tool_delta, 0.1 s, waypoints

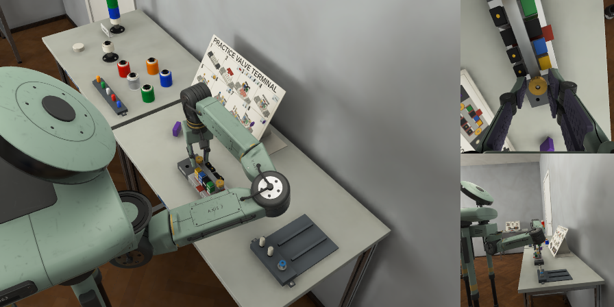R -90 1015 981, 0 100 0, -96 0 -29, 31. Base. Camera 1115, 1 71 70, 100 -1 0

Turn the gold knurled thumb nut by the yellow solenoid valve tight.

R500501500500500553469 B500500500
